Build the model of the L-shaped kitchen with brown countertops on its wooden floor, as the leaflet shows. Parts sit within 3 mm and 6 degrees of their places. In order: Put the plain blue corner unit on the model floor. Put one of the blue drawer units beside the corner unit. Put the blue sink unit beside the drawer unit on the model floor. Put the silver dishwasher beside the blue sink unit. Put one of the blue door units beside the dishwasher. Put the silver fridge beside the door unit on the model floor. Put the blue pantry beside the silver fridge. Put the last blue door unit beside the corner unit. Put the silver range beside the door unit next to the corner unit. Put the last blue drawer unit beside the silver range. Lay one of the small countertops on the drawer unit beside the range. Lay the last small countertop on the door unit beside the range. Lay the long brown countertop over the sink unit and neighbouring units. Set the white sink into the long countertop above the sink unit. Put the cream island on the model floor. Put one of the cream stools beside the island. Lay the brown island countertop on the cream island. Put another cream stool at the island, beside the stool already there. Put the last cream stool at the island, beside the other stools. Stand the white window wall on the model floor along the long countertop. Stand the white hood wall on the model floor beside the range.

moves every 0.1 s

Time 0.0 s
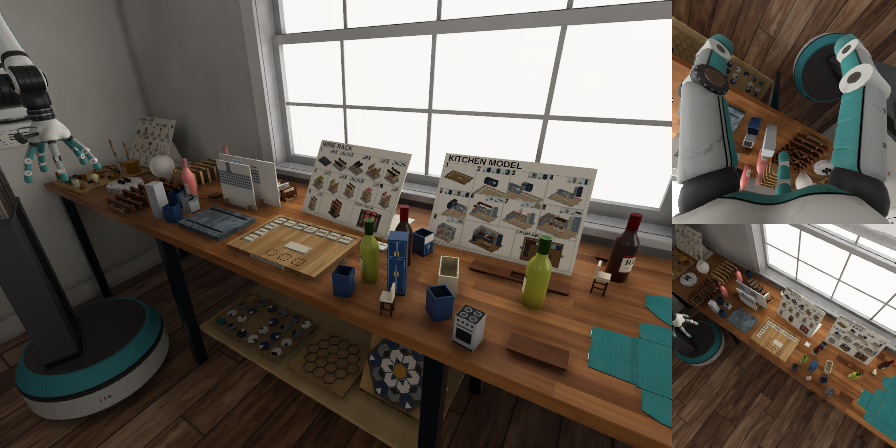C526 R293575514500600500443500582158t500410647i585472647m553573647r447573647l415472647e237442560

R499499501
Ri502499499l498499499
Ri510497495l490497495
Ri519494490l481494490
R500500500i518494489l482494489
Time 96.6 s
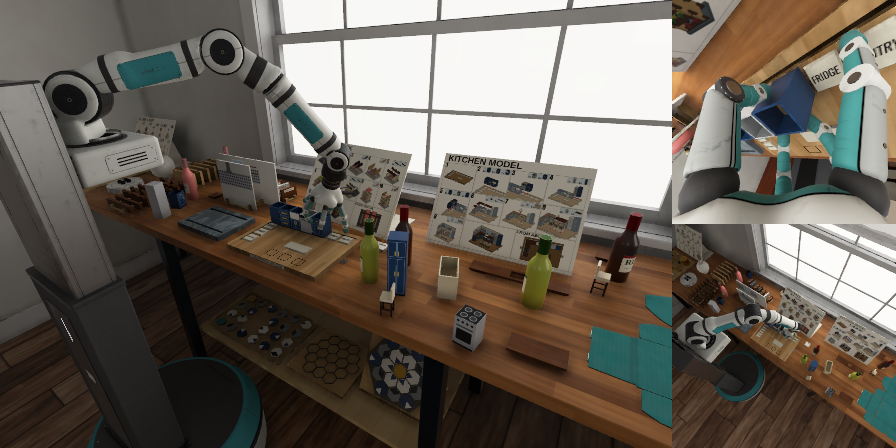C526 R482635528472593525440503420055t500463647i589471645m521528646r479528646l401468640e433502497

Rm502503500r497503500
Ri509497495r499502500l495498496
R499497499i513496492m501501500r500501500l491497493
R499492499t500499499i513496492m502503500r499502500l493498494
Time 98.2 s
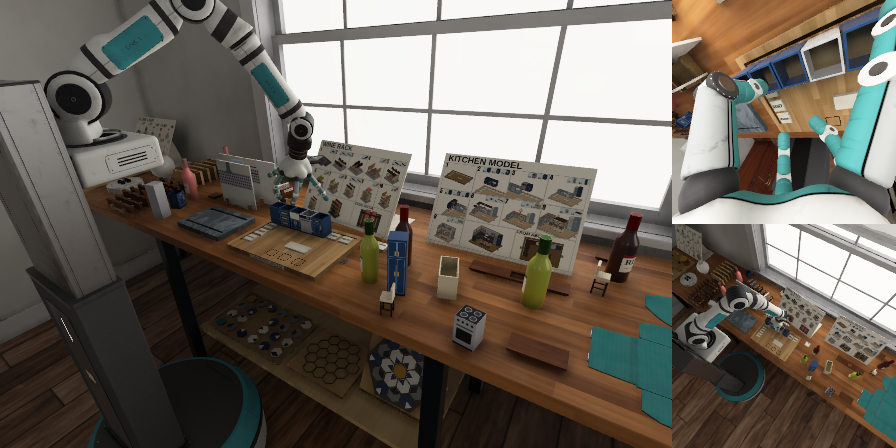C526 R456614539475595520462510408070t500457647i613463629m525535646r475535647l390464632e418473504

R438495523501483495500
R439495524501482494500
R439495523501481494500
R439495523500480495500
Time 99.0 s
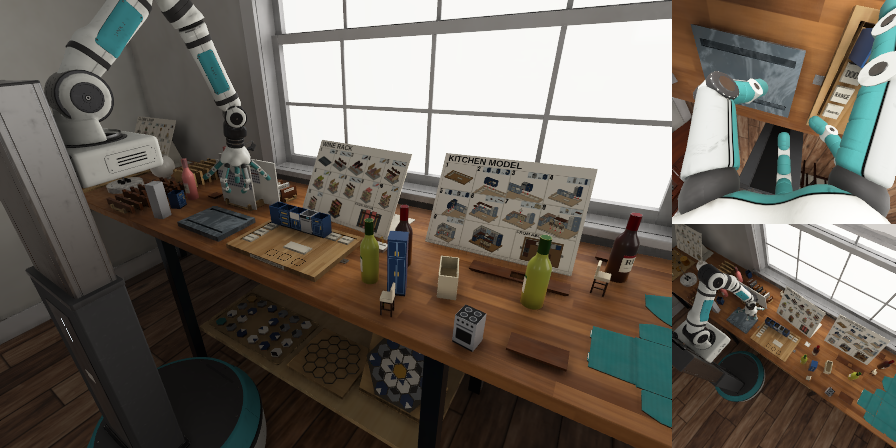C526 R404611560483598508521511403070t500457647i613463629m525535646r475535647l390464632e389457522

R440496523500478496500
R440495522499478497500
R440495522499479498500
R440495523499479498500
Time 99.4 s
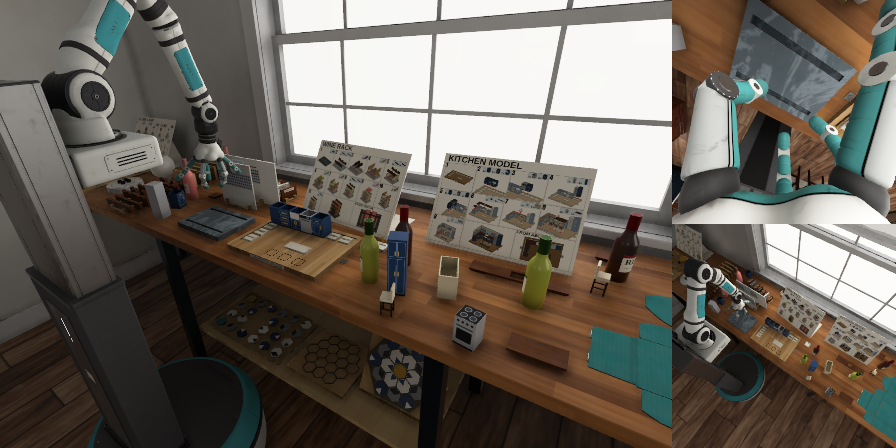C526 R378609570487599501552507415070t500457647i613463629m525535646r475535647l390464632e372454530

R441495523499479498500
R441495523499480498500
R441495522499481499500
R440495523498481499500
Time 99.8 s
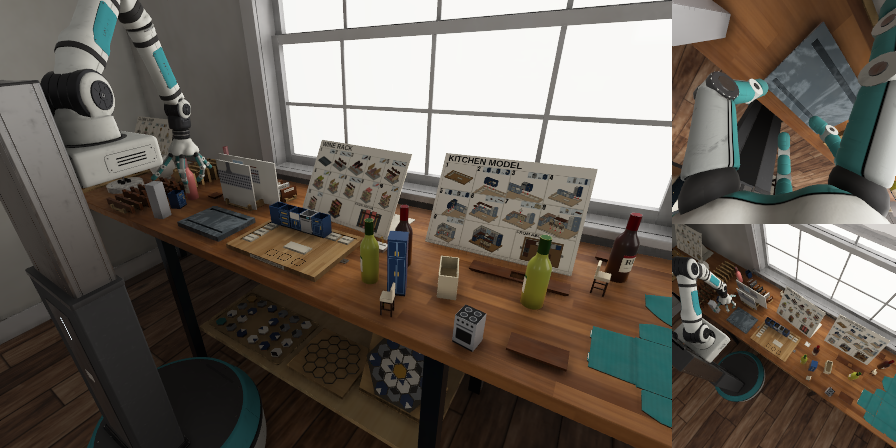C526 R352608581492600496575503434070t500457647i613463629m525535646r475535647l390464632e355454536

R441496523498482499500
R441496522498484500500
R443495522498485501500
R448495520499487501500
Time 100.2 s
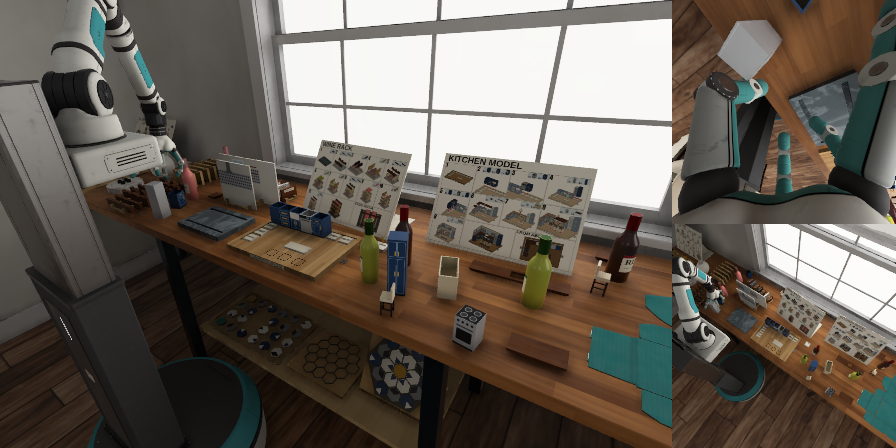C526 R327606591495599490589500454070t500457647i613463629m525535646r475535647l390464632e341458540

R455496517499490500500
R465497512499493500500
R475497509499495501500
R486498505500497501500
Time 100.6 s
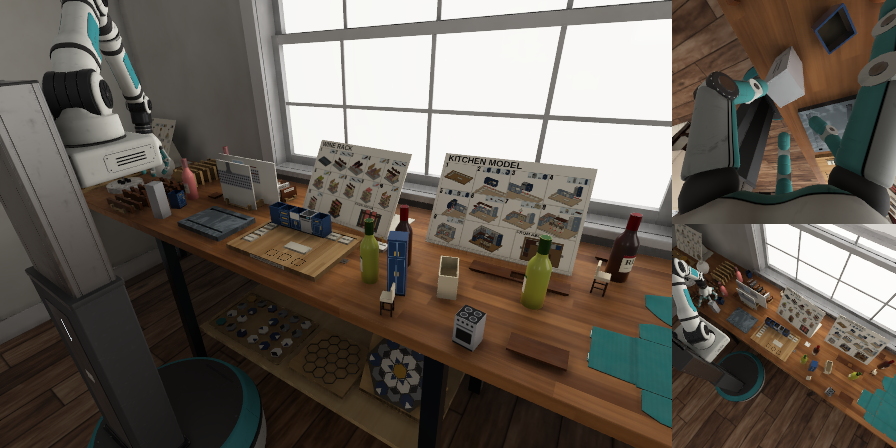C526 R313605596496599488593499463070t500457647i613463629m525535646r475535647l390464632e332462542

R495499501
hold
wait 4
R501499498
hold
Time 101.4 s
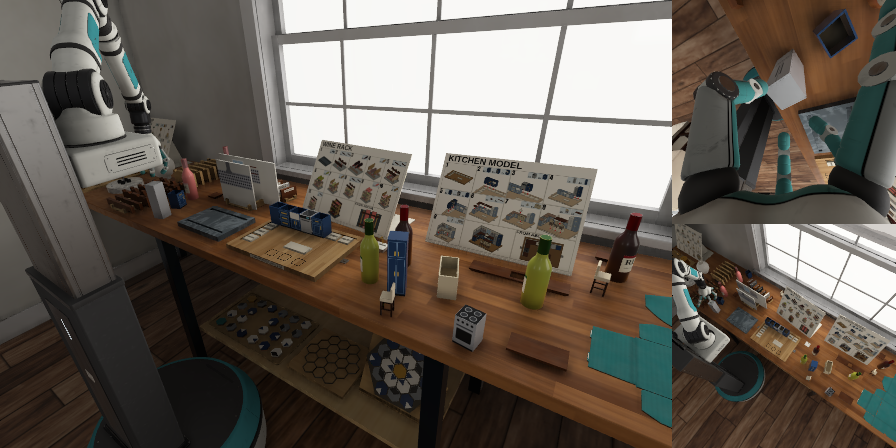C526 R313605596496599488593500463070t500457647i613463629m525535646r475535647l390464632e332463542

R501499498
hold
hold
R500509499
R500519499
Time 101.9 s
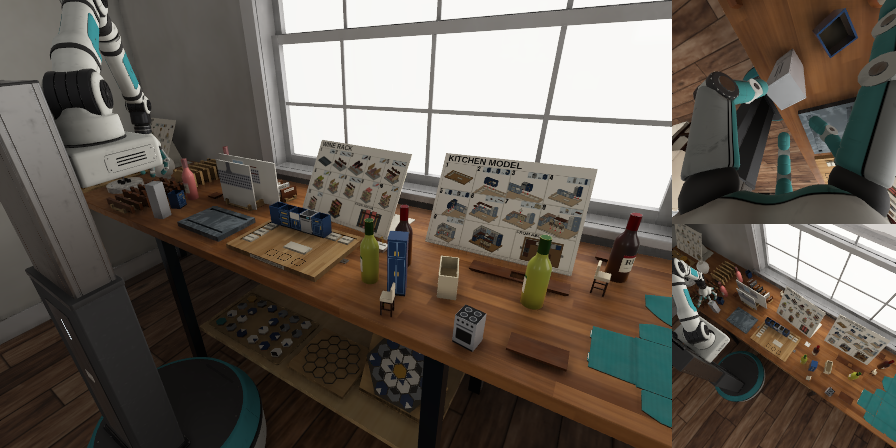C526 R313607596496599489593500463070t500457647i613463629m525535646r475535647l390464632e332464543

R500524498
R500523498t500502500m499499500r501499500l497499497
R500519499t500505500m497496500r503496500
R500513499t500508500m495493500r505493500
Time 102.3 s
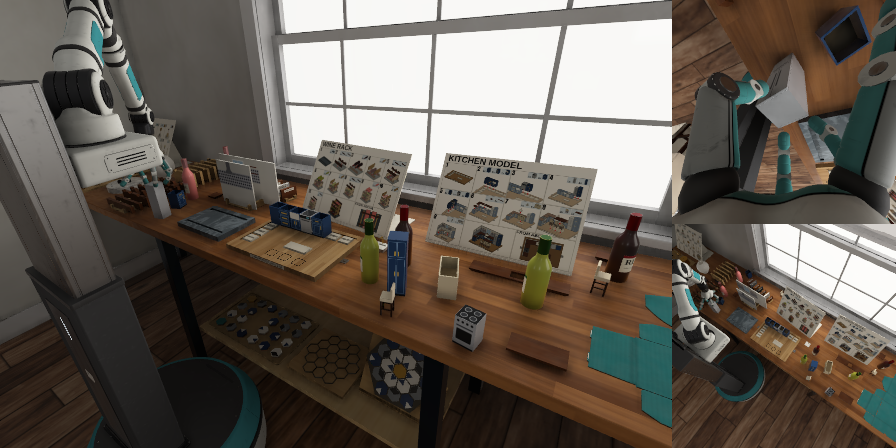C526 R313617596496599488593500463066t500459647i613463629m524533646r476533647l390464632e330470548

R500506499t500510500m494492500r506491500
Rr505494500
R501499498t500504499i499500501m498497499r502497499l498499498
Rt500508496i495501504m497495497r504495497l501500501
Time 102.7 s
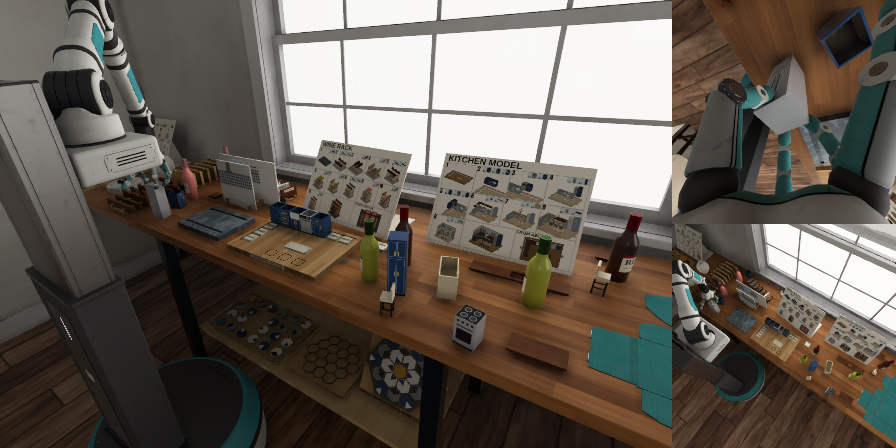C526 R313619596496599489593500463051t500466647i613463629m519527647r481527647l390464632e330471549

Rt500513494i494502505m494491495r506491495l504501503
Ri494502505m495491496r505491496l506502505
Rt500513495i494502505m495491497r505490496l506502505
Ri494502505m496491497r504490497l506502505
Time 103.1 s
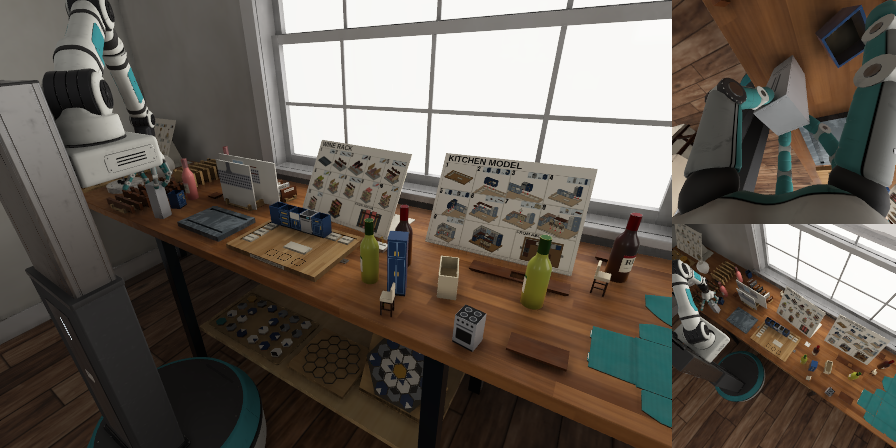C526 R313619596496599488593500463048t500468646i606466635m518527645r482527646l395466636e330471549

R500497499i494502504l506502504
R500490499i494502504l503501502
R501483498i494502504l502501501
R504478497i493502504r503490496l504501502
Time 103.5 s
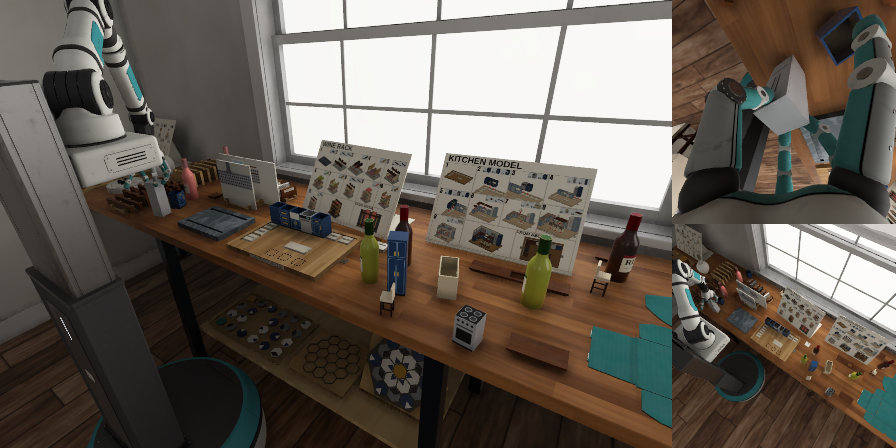C526 R313615596496599489593500463048t500468646i598468640m518527646r482527646l400468640e331469547

R508477495500499500500i493502504
R517478492501497500500i494502503m497490497l505502503
R528480488501495500500i495502502l505502503
R541484483500493500500
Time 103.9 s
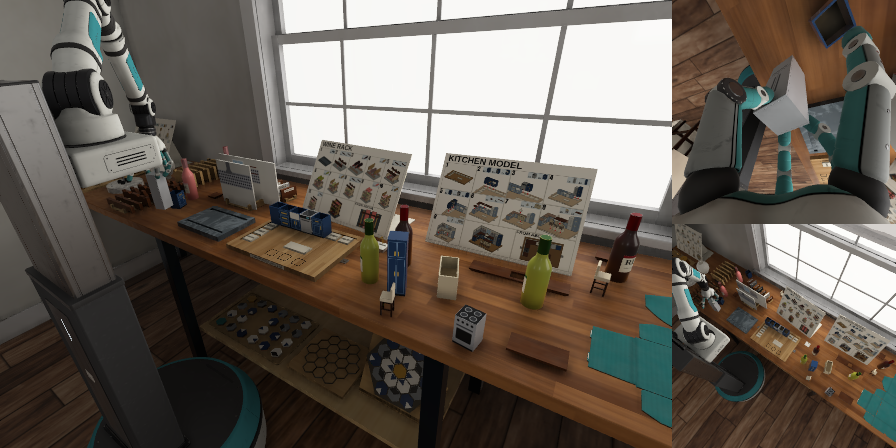C526 R320606593496599490594500467048t500467646i591470644m518526646r482526646l406469643e335461541

R550488479500492500500
R556491476500491500500
R558492475500490500500
R559492474500488499500
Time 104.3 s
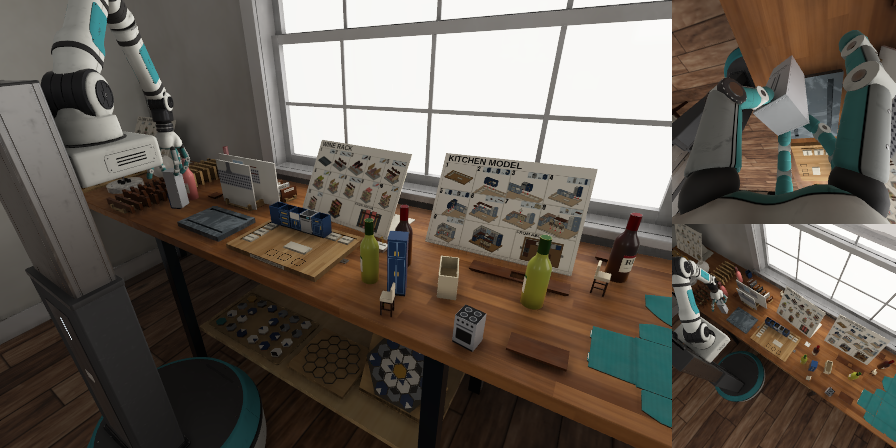C526 R343602584497599489598501480048t500467646i589471645m518526646r482526646l408470644e347454535

R559491475501488499500m498490497r502490497l501500500
R559491475501487499500
R559492475500487499500
R559492475500487499500l502501501
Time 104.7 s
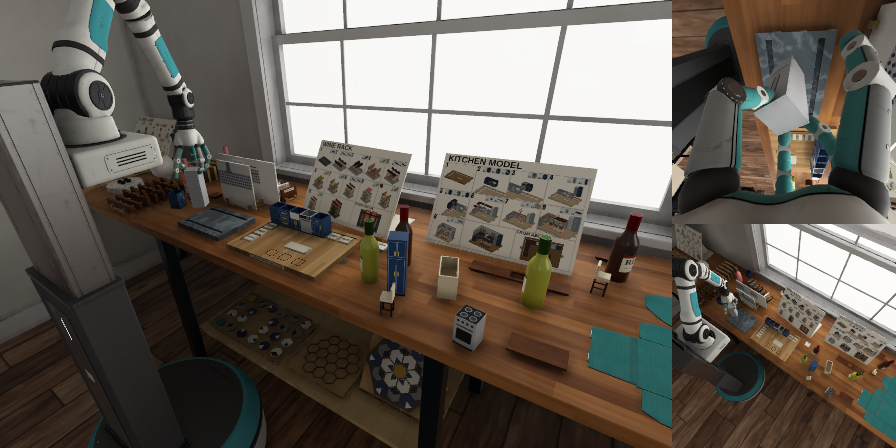C526 R368599573499600490600501499048t500467646i589471645m518526646r482526646l409470644e359449528

R559492475500486499500
R560491475500486499500
R560491475500486499500
R560491476500486499500
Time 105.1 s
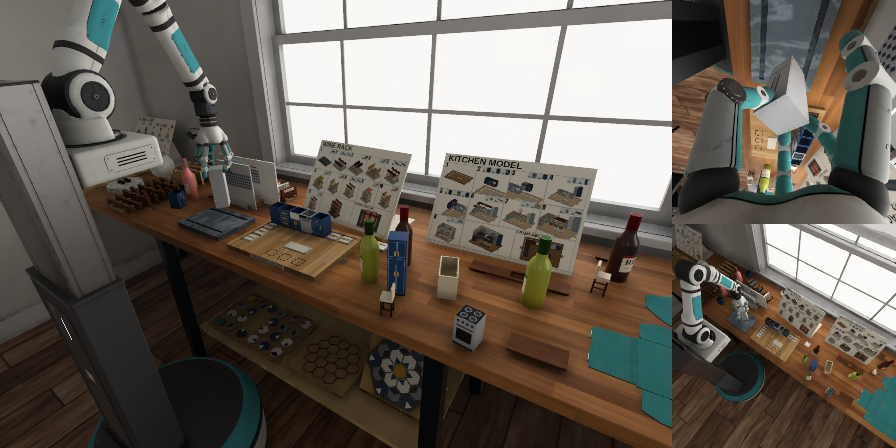C526 R394596563501600491598501519048t500467646i589471645m518526646r482526646l411471645e370447520

R559492476500485498500r501489497
R560492476500485498500
R560492476500486499500
R560492475499486499500
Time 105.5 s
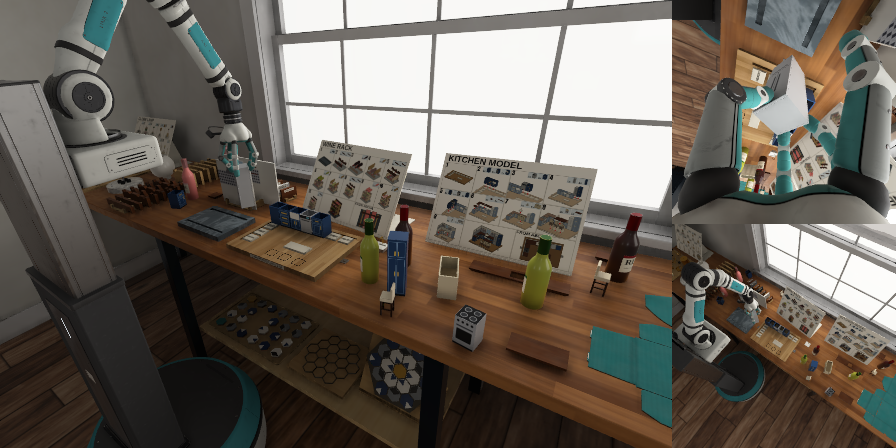C526 R419593552503600492592500540048t500467646i589471645m518526646r481526646l411471645e379446514

R560492475499486498500
R560491476499486498500
R560491476500487499500m499490497
R560492476500487499500
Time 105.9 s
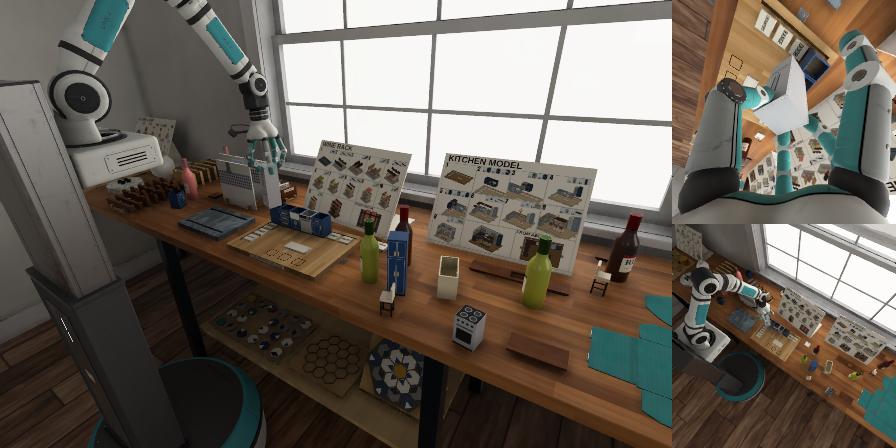C526 R444589542506600492582500558048t500467646i589471645m518526646r481526646l411471645e389448508

R560492475499487499500
R560491476499488498500
R559491476499489498500
R558492476499490499500
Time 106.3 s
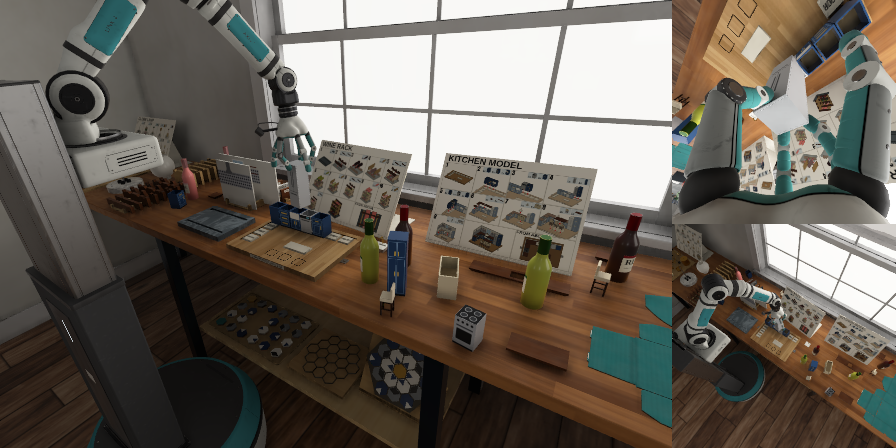C526 R470586531508599493570500572048t500467646i589471645m518526646r481526646l411471645e399453503

R557494477499491499500
R549502480499492499500
R539511483499493499500m500489497
R525521489500495499500
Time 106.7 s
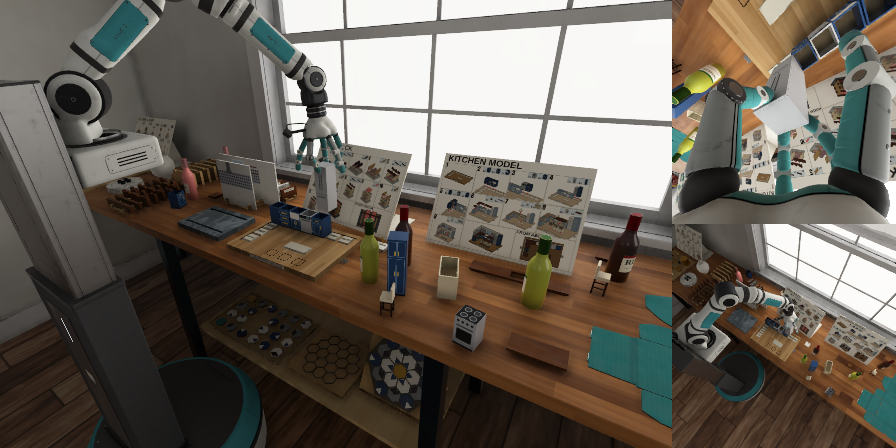C526 R492587522509599493560500580048t500467646i589471645m518526646r481526646l411471645e410462500

R513529494
R504536498500499499500
R500539500r500489496
R498536500
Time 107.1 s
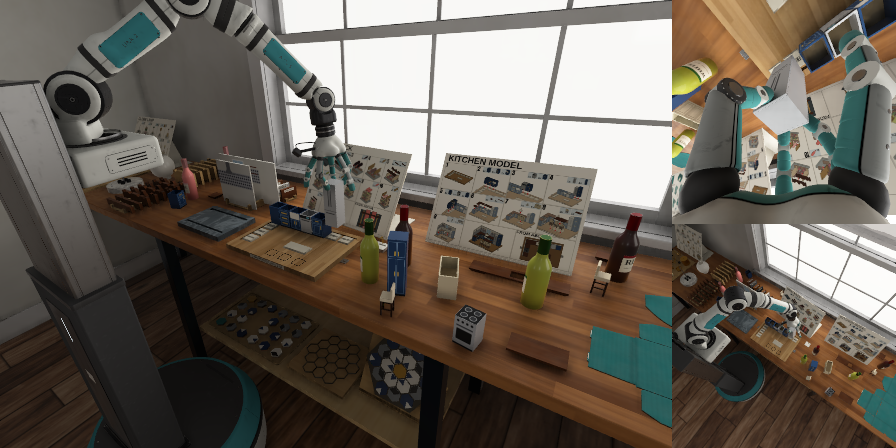C526 R495602521509599493558500581048t500467646i589471645m519525646r481525646l411471645e418472501

R498528500
R499515500500500499500
R499505500
hold
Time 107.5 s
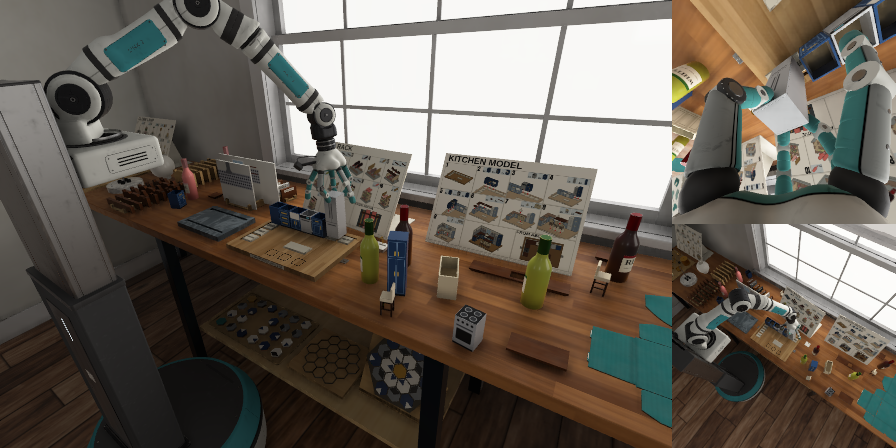C526 R496611521510599493558500581048t500467646i589471645m519525646r481525646l411471645e421476502

hold
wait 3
R498498500
hold
hold
